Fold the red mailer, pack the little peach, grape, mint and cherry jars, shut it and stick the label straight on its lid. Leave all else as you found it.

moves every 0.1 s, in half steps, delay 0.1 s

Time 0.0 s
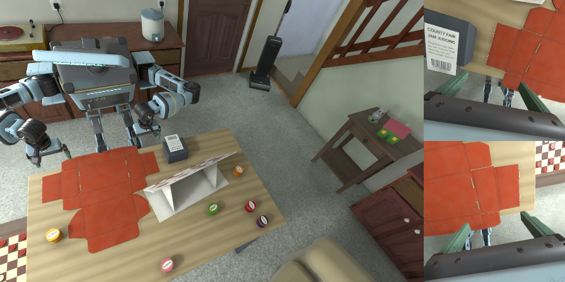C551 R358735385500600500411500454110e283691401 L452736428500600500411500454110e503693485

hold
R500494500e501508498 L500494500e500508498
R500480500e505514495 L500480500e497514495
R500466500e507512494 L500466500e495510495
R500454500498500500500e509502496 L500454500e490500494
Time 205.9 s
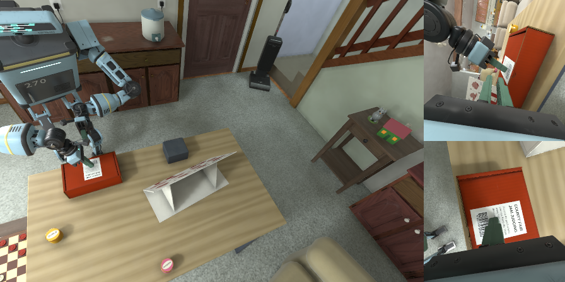C551 R393748391546589499541478411000e292690379 L381735413541507409498600506012e413731518

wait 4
L501502496
hold
hold
hold
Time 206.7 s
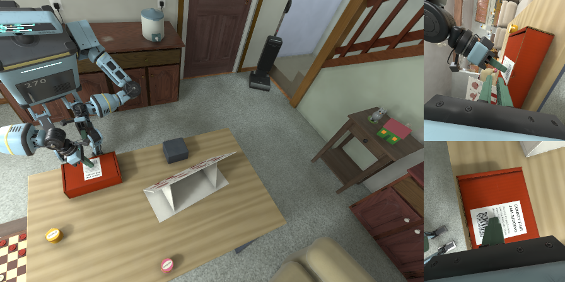C551 R393748391545589499541479411000e292690379 L381736413541507409498600506012e412731517

R493472496500500502540 L504500499500500500540
R482430492500500502540 L504500499500500500540
R452414481500500498540 L500498500500500500540
R417438473500500500540e417464473 L496500501500500500532
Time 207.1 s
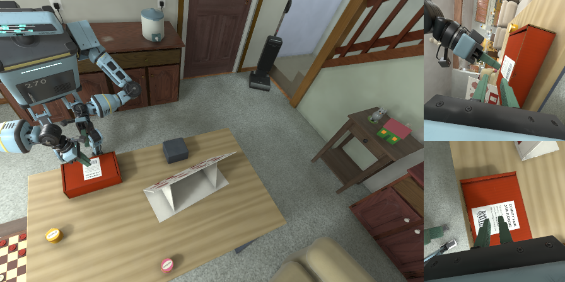C551 R390738390545589500541479411025e290687377 L381736412541507409497600506035e413731518

R401454467502500500528e405470476
R401460465
R401460465
R405462468
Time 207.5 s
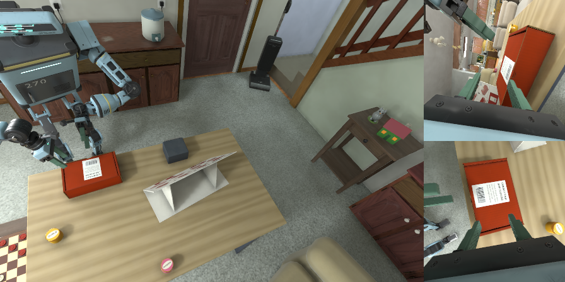C551 R366727381546589500541479411060e264680371 L381736412541507409497600506059e413731518

R442478482
R480494495
R500500500
hold
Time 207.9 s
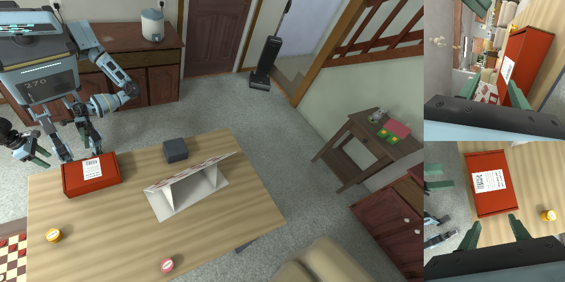C551 R358724379546589500541479411060e256679371 L381736413541507409497600506059e413731518

L500500500
hold
hold
L499500502
hold
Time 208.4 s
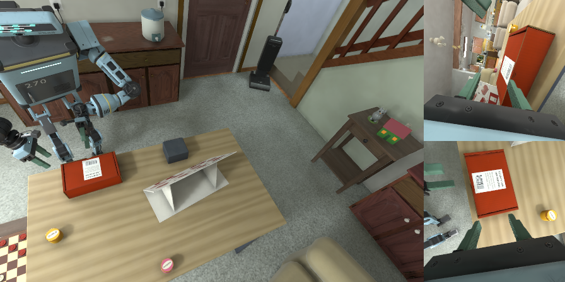C551 R358724379545589500541479411060e256679371 L381736412541507409497600506059e413731518

hold
hold
R542518520500500500460 L500498523
R587536542500500500460e589508500 L501496547
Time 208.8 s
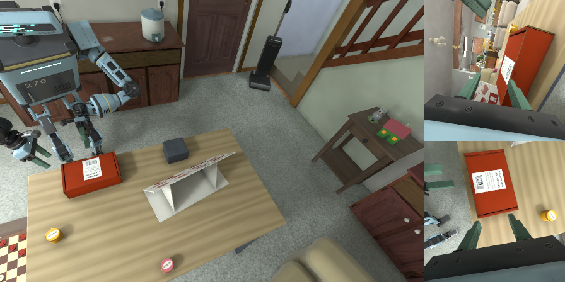C551 R358724379545589500541479411060e256679371 L381736413541507409497600506059e413731518

R606542552500498502460e611510507 L504494557
R604540552498498500464e607514514 L503494553
R595542548e602520522 L498498532
R585546543e593524526 L499498511
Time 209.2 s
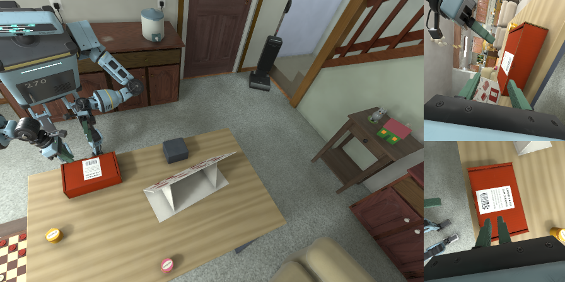C551 R379732389545589500542479412007e278682373 L381735424541507409497600506059e415731526

R556554527e559528520
R524562513e526532512
R505556503e508528506
R498548500
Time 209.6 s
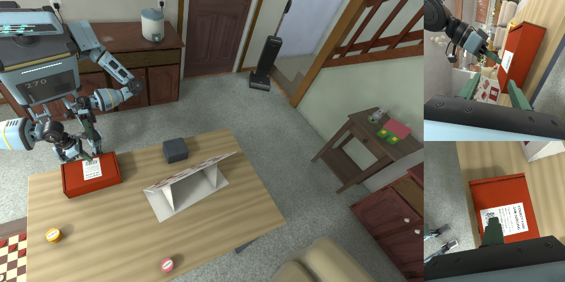C551 R391744396545589500542479412000e291688378 L381734425541507409497600506059e415731527

R500528500
hold
hold
hold
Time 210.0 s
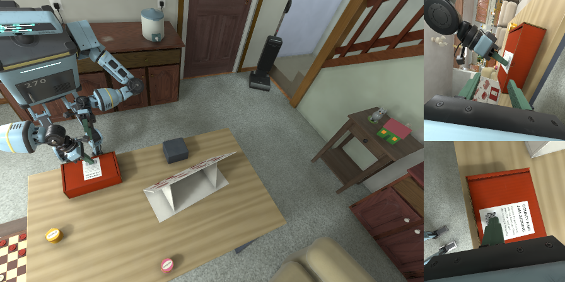C551 R391748396546589500542478412000e291690378 L380734425541507409498600506059e415731527

hold
hold
hold
L503500497
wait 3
R496474499502500501540
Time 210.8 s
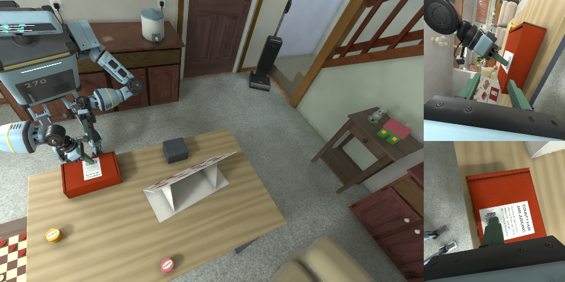C551 R391748396546589500542478412000e291690378 L380734425541507409498600506059e415731527

R486436495502500501540
R461420483500500500540
R432438474500500500540e434462477
R418452467500500500527
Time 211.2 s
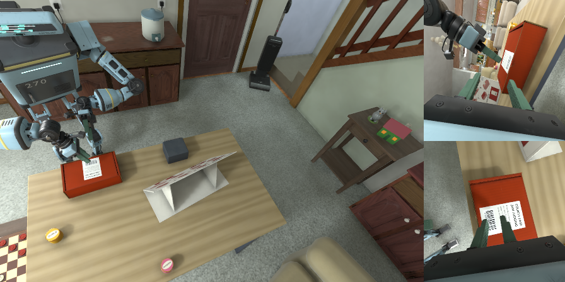C551 R388738394545589500542479412034e287685376 L381734425541507409497600506059e415731527

R415460466
R413464466
R413466466
R411464465
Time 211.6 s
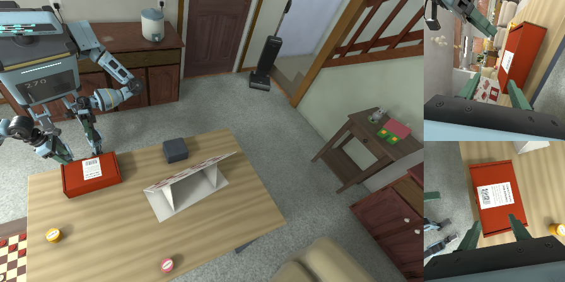C551 R369728386545589500542479412061e268680372 L381734425541507409498600506059e415731527

R418466467e417480504 L500502500
R450480480e450488504
R484494494e484496502
hold
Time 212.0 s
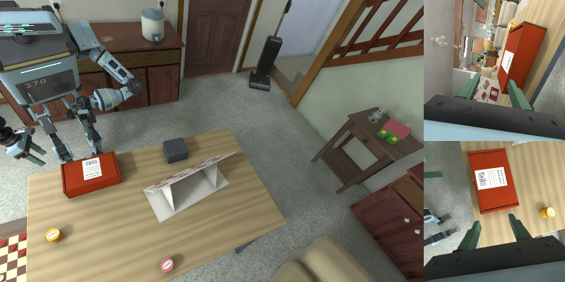C551 R353722380545589500542479412061e251678372 L380735425541507409498600506059e415731527

hold
hold
hold
hold
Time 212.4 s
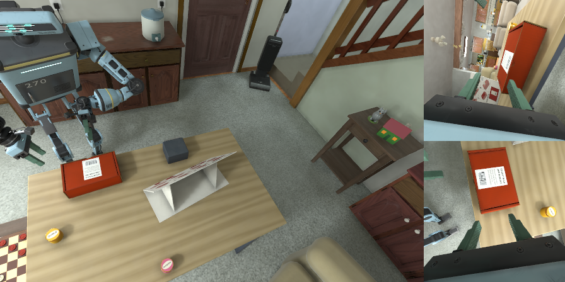C551 R353722380545589500542479412061e251677372 L381735425541507409498600506059e415731527

hold
hold
hold
hold
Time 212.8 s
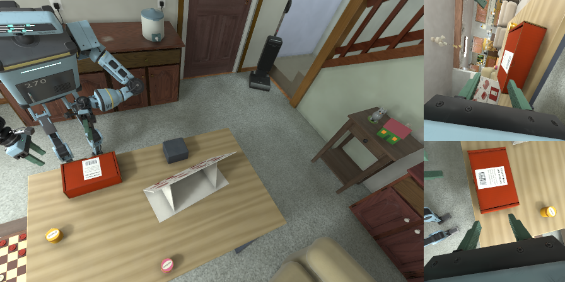C551 R353722380545589500542479412061e251677372 L381735425541507409498600506059e415731527

hold
hold
hold
hold
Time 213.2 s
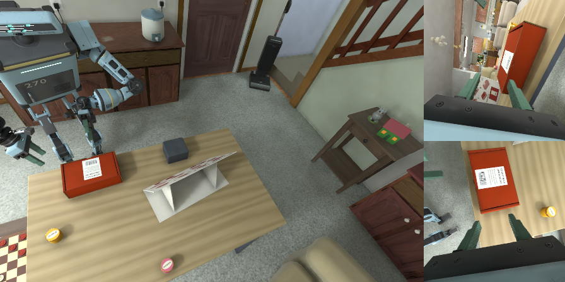C551 R353722380545589500542479412061e251677372 L381735425541507409498600506059e415731527

done
